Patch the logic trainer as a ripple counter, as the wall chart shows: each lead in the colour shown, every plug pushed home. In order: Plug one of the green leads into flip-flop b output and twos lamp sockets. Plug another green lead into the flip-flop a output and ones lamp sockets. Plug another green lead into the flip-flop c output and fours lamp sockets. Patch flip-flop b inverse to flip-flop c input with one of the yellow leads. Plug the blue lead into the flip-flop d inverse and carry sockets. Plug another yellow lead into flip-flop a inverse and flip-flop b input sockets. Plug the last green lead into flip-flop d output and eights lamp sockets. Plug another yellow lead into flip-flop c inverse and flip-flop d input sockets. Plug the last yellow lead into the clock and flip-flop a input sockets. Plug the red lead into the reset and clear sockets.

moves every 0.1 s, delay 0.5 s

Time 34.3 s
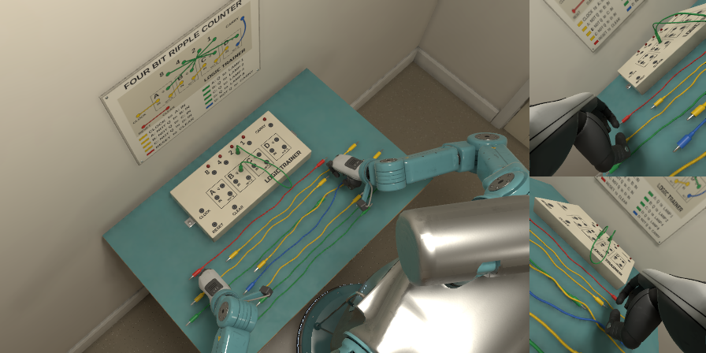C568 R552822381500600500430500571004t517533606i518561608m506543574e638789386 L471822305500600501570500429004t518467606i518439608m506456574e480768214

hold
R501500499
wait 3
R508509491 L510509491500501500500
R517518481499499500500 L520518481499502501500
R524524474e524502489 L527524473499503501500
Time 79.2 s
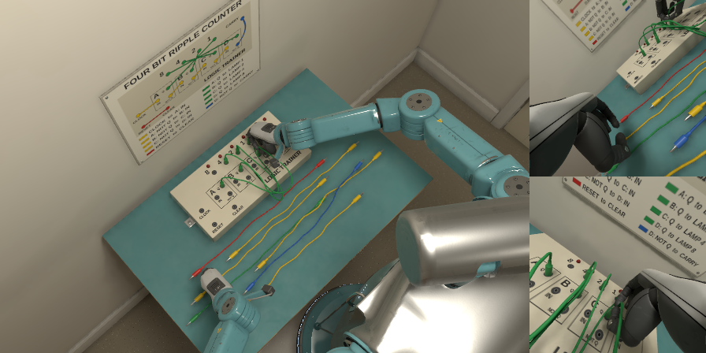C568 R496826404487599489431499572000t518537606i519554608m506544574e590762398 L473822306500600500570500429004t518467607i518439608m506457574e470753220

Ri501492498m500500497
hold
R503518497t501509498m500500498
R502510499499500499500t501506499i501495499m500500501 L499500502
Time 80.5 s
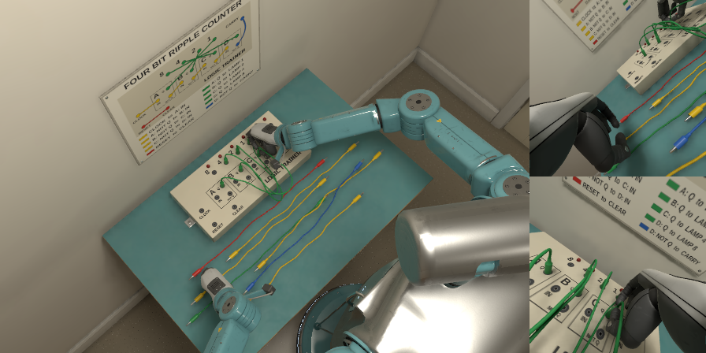C568 R495827404486598489431498572002t518534606i518559608m507543571e590762398 L473822306500600500571500430004t518467607i518439608m506457574e470753220

R546501478502500496500e531499509
R546502477502499496500e530500507
R546504477502499496500e528499505
R545505477502500496500e526502502 L500500500
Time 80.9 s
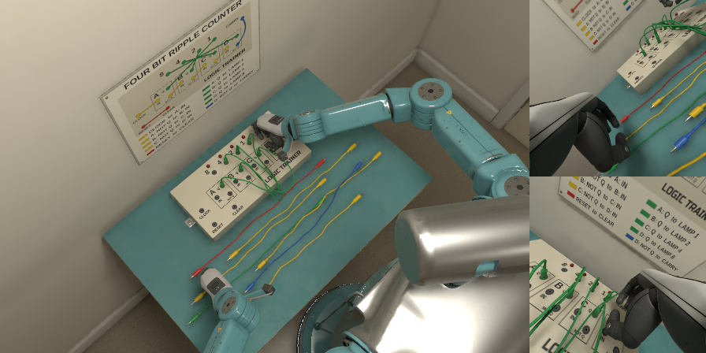C568 R502815405487599491431498572005t518533607i518561608m507543575e597756403 L473822306500600500571500430004t518467607i518439608m506457574e470753220

R545508477502500496500e524504500
R544512478502500496500
R539514481502500496500
R533514483
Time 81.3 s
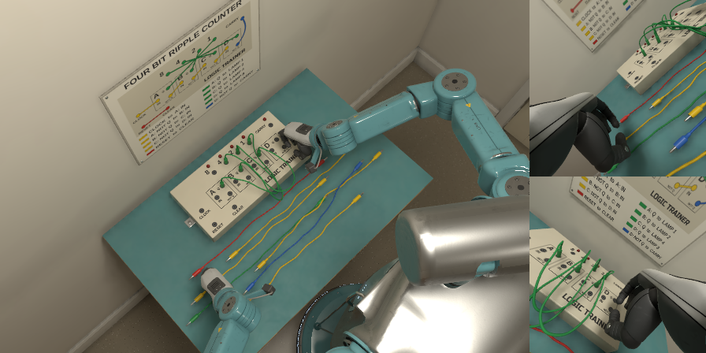C568 R521814397492600495431498572005t518533607i518561608m507543575e610754407 L473822306500600500571500430004t518467607i518439608m506457574e470753220

R524511487500499498500
R515507492
R507504497500500499500
hold
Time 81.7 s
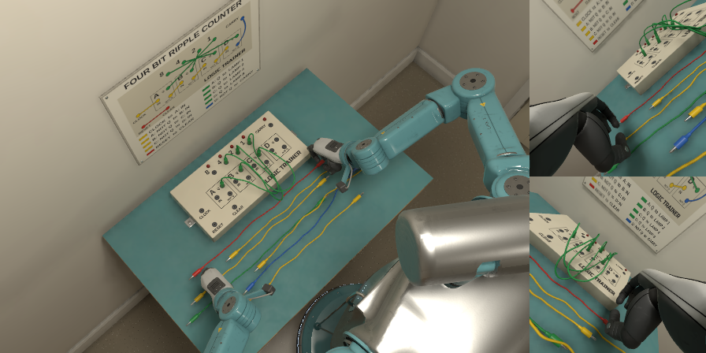C568 R543818387497600499431499572005t518533607i518561608m507543575e624757408 L473822306500600500571500430004t518467607i518439608m506457574e470753220

hold
hold
hold
hold
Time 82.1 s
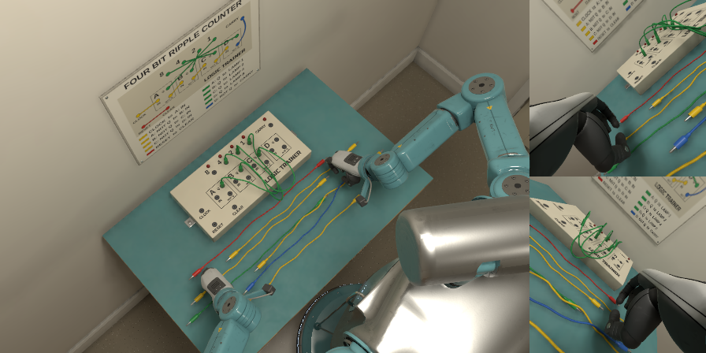C568 R552821383499600500430500571005t518533607i518561608m507543575e628759407 L473822306500600500571500430004t518467607i518439608m506457574e470753220

hold
L501500500
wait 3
R506508493 L506508493
R513518486e502509496 L513517486499501500500
R519525481 L518525480
R520528479501500500500 L520529478500502501500
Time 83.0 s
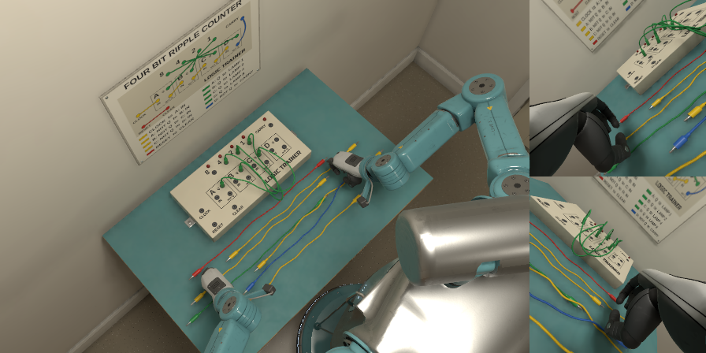C568 R552822382500600500430500572005t518533607i518561608m507543575e629759407 L473822306500600500571500430004t518467607i518439608m506457574e470753221

R518530482 L518530480
R513530487501500501500 L513529486501501501500
R507527493 L506526493e501509502
R502522498 L502522498
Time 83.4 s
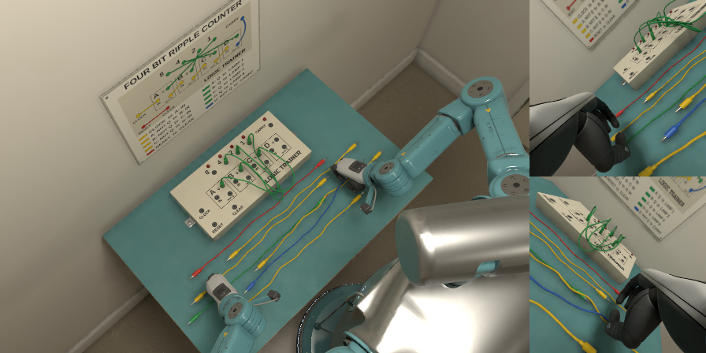C568 R556827379500600500430500572005t518533607i518561608m507543575e629761406 L477827302500600500570499429004t518467607i518439608m506457574e471754219

R500516500e496505498 L500516500
R500511500 L500512499500500500500
R500506500 L500506500
hold
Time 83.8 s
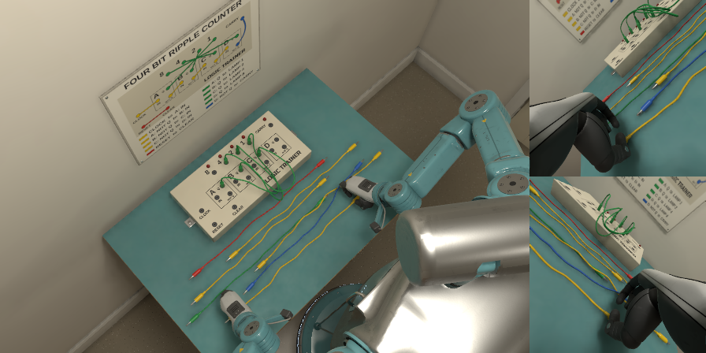C568 R563840372499600501430499572005t518533607i518561608m507543575e632769402 L484840295499600500569501428004t518467607i518439608m506457574e474758217

hold
Rt500503500i500497500 Lt500497500i500502500
Rt500505500i500495500 Lt500495500i500505500
hold
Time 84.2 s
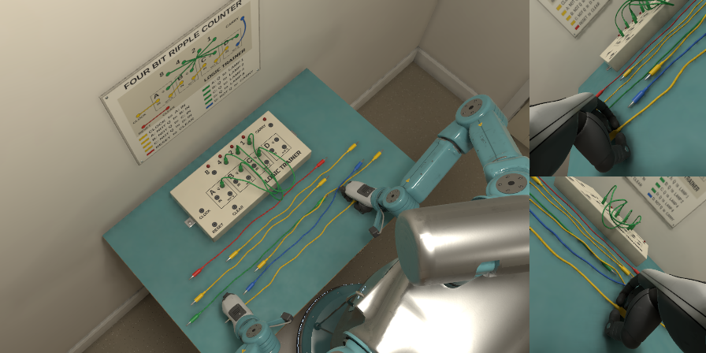C568 R563846372499600501430498572004t518533606i518561608m507543575e631772401 L484846295499600501569502428004t518467606i518439608m506457574e474761219

Ri500496500 Li500504500
Ri500496500 Li500504500
Ri500496500 Lt500499500i500504500
Rt500498500i500499500 Lt500502500i500501500
Rt500500499i500498499m500500498 Lt501498498i501503498m500500499
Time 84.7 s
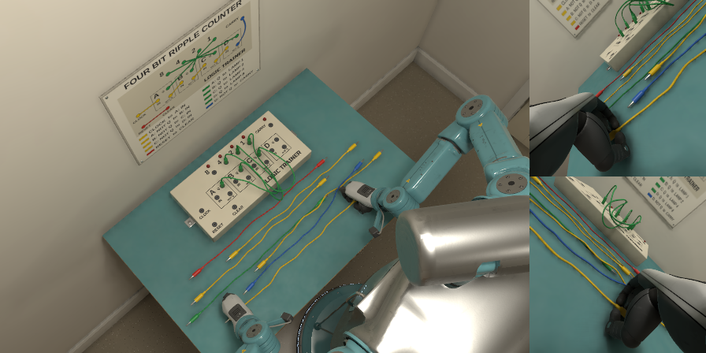C568 R563846372499600501430498572001t517535606i518559607m507543575e631772401 L484846295499600501569502428001t517465606i518441607m507457574e474761219

Rt501505497i501495497m500500497 Lt501495497i501506497m500500497
Rt501506497i501494497m500500497 Lt501494497
Rm500500497 Lm500500497
Rm500500497 Lm500500497
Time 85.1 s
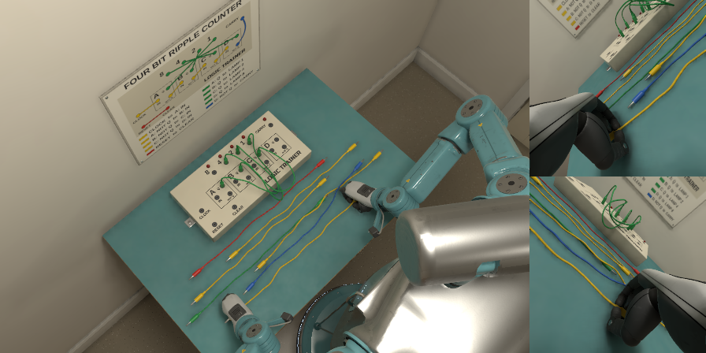C568 R563846372499600501430498572000t517537606i519555608m507543575e631772401 L484846295499600501569502428000t517462606i519445608m507457574e474761219

Rm500500497 Li501505498m500500497
Rm500500497 Lm500500497
Rm500500497 Lm500500497
R500499501 L500499501
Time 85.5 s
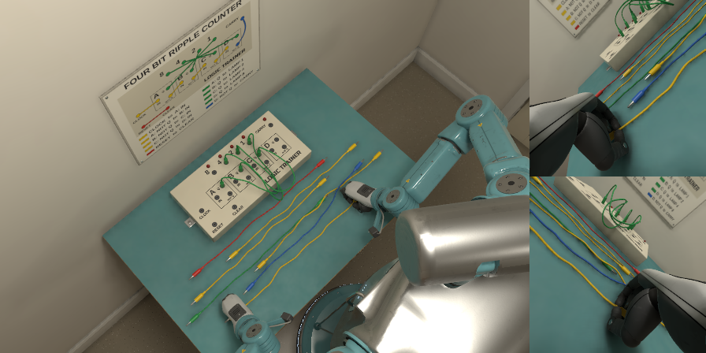C568 R563846372499600501430498572000t518538605i519554606m507543572e631772401 L484846295499600501569502428000t518462605i519446607m507457571e474761219

R497490503499499502500m500500497 L497490503502500498500m500500497
R492480506497499504500 L493480508503500497500
R486475508494499505500 L490475515505500495500
R480474509492498507500t501505498i501495498m500501498 L488475522506500493500t501494497m500499498
